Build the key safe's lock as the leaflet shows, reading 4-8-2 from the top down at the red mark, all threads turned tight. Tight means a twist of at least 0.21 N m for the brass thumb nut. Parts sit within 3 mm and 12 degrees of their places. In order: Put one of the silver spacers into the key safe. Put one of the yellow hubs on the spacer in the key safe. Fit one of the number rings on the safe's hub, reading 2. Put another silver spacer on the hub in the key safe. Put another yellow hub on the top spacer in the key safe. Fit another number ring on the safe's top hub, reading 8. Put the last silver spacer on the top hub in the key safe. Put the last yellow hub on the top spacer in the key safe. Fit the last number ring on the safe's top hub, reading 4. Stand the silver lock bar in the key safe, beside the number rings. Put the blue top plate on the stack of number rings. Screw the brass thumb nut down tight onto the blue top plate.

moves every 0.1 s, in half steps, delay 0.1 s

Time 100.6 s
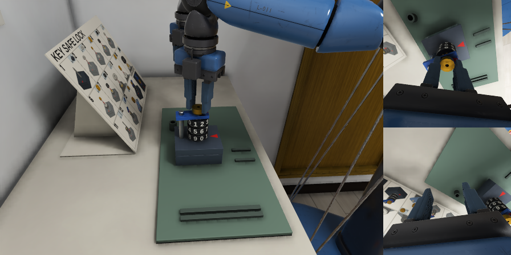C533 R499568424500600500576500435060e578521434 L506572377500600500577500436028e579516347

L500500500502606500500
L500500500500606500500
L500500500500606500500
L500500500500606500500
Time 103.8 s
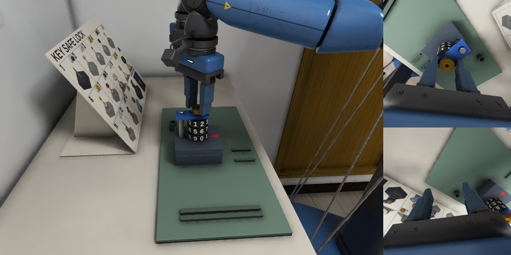C533 R499568424500600500576500435060e578521434 L506572377500600500421500561036e579516347

L500500500500402500500
L500500500500402500500
L500500500500402500500
L502500500500400500500
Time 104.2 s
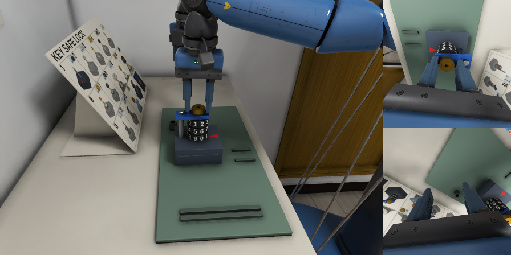C533 R499568424500600500576500435060e578521434 L505572377500600500401500490036e579516347

L502498500500402500500
L500498500500402500500
L500500500500402500500
L500500500500400500500
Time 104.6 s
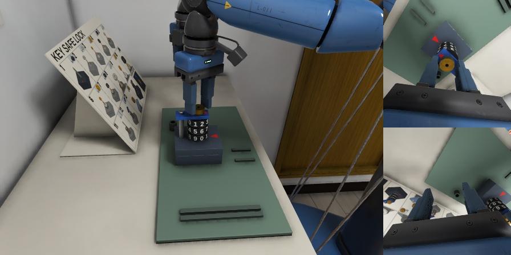C533 R499568424500600500576500435060e578521434 L506572377500600500435500424036e580516347

L500500500500400500500
L500500500500402500500
L500498500500402500500
L500498500500402500500
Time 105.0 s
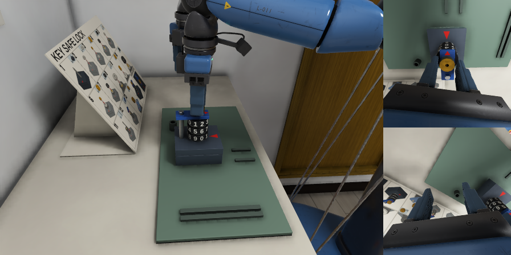C533 R499568424500600500576500435060e578521434 L506572377500600500506500400036e579516347

L502500500500402500500
L502500500500400500500
L500498500500408500500
L500498500502444500500
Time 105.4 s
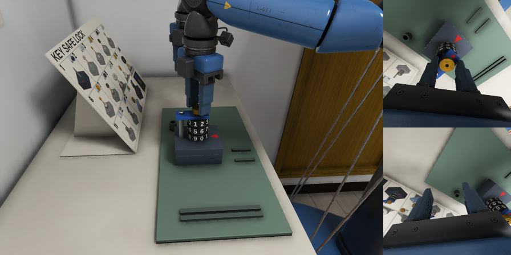C533 R499568424500600500576500435060e578521434 L506572377500600500572500430036e579516347

L500500500502480500500
hold
hold
L500500500500502500479
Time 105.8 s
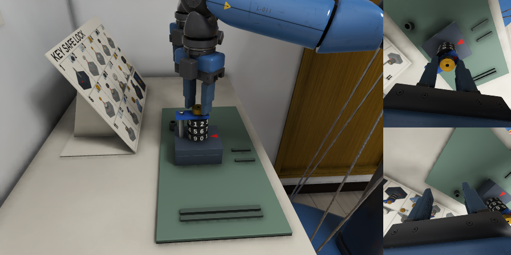C533 R499568424500600500576500435060e578521434 L506572377500600500577500437036e579516347

hold
hold
hold
hold
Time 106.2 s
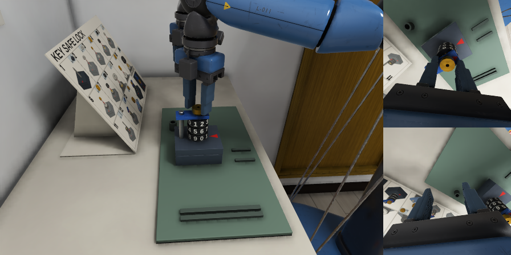C533 R499568424500600500576500435060e578521434 L506572377500600500577500436029e579516347

L500498500
L500498500500506500500
L500498500500542500500
L500498500500578500500
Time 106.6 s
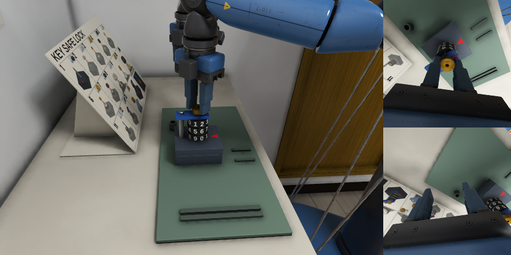C533 R499568424500600500576500435060e578521434 L506572377501600500561500421028e579516347

L500498500500594502500
L500498500500596502500
L500498500500598500500
L500498500500598500500
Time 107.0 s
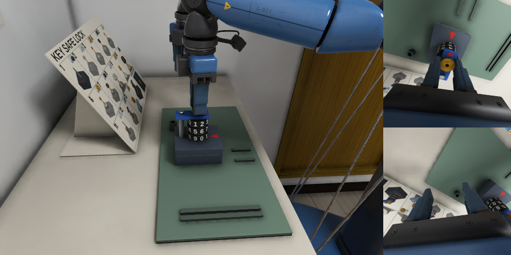C533 R499568424500600500576500435060e578521434 L506572377500600500501500400028e579516347

L500498500500598500500
L500498500500598500500
L500498500500598500500
L500498500500596500500
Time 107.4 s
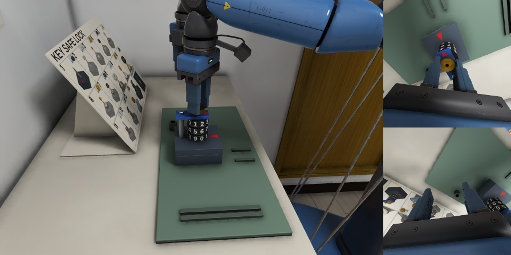C533 R499568424500600500576500435060e578521434 L506572377500600500432500427028e579516347

L500498498500596500500
L500498498500598500500
L500498498500598500500
L500498498500596500500
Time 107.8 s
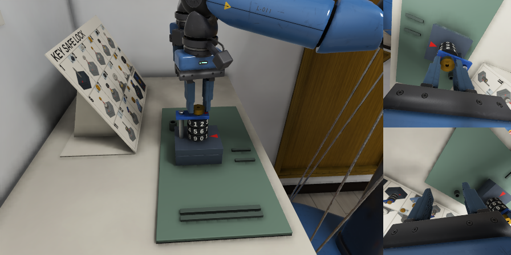C533 R499568424500600500576500435060e578521434 L506572377500600500400500492028e579516347

L500498498500598500500
L500498498500594500500
L500498498500578500500
L500498498500560500500
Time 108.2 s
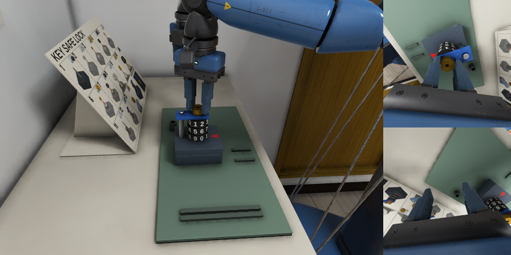C533 R499568424500600500576500435060e578521434 L506572377500600500421500561028e580516347

L500498498500554500500
L500498498500552500500
L500498498500552500500
L500498498500552500500
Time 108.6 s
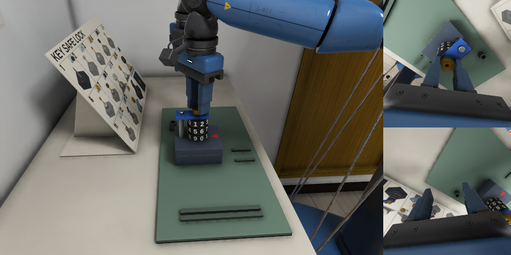C533 R499568424500600500576500435060e578521434 L506572377500600500451500587028e580516347

L498498500500552500500
L498498500500550500500
L498498500500532500500
hold
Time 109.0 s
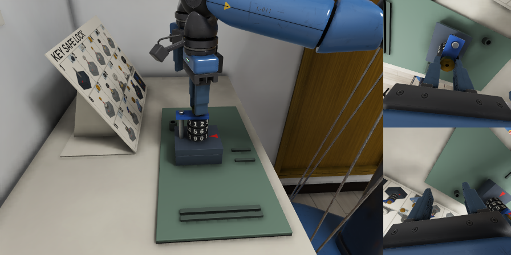C533 R499568424500600500576500435060e578521434 L506572377501600500477500597028e579516347

hold
L500498500500502502510
L500498500500502502509
hold
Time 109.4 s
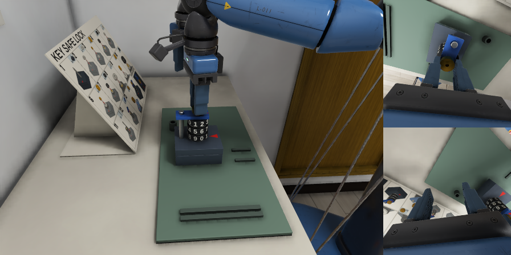C533 R499568424500600500576500435060e578521434 L506572377500600500478500597028e580516347

hold
L500498498
L500484498500498500500
L502468500500494500540
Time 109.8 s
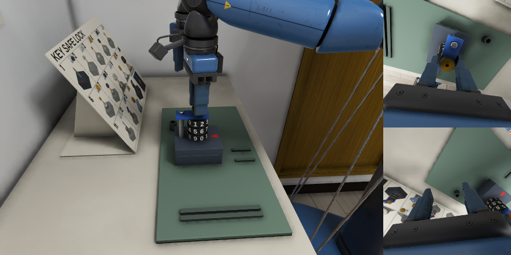C533 R499568424500600500576500435060e578521434 L505570377500600500478500597037e579516347

L508452498500480500540
L514444494500460500540
L520460488500436498540
L524482486500418498533
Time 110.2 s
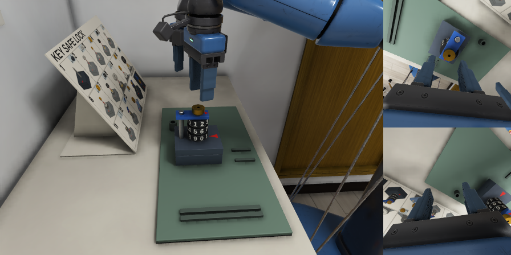C533 R499569424500600500576500435060e578521434 L508560376500600500449500586061e581517346

L526496486500408500500
L526500484500404500500
L528502484500402500500
L526500486500402500500
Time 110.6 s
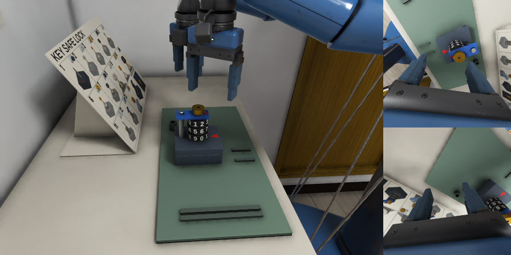C533 R499568424500600500576500435060e578521434 L514560372499600500405499530080e586520343

L526500484500402500500
L528500484500402500500
L528500484502402500500
L526500484502404500500
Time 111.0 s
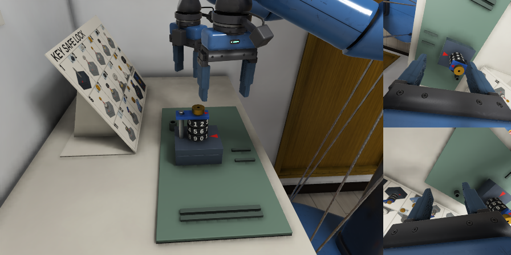C533 R499568424500600500576500435060e578521434 L521560368499600500414499448080e592523341

L524500486500410498500
L522500488500420498500
L516500492500442500500
L510500496500464500500
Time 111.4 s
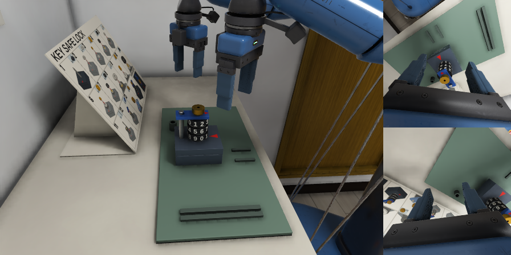C533 R499568424500600500576500435060e578521434 L525560366499600500449500414080e597524339

L504498498500482500500
hold
hold
hold
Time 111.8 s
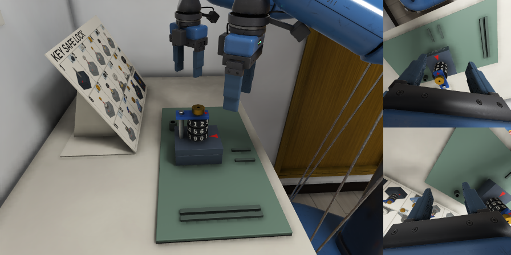C533 R499568424500600500576500435060e578521434 L525560366499600500457500410080e597524339

hold
hold
hold
hold
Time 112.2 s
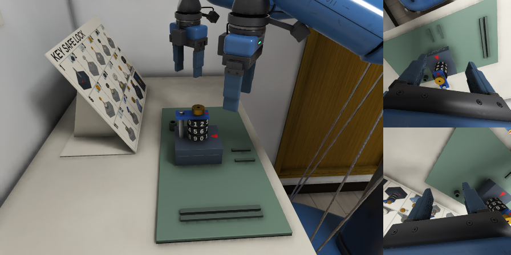C533 R499568424500600500576500435060e578521434 L525560366499600500456500410080e597524339

hold
hold
hold
hold
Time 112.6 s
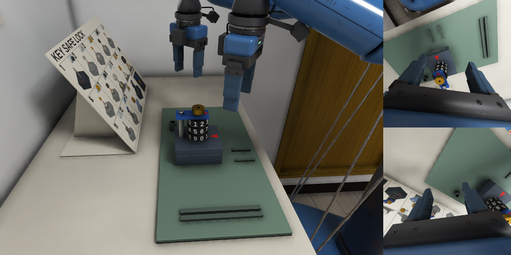C533 R499568424500600500576500435060e578521434 L525560366499600500456500410080e597524339

done
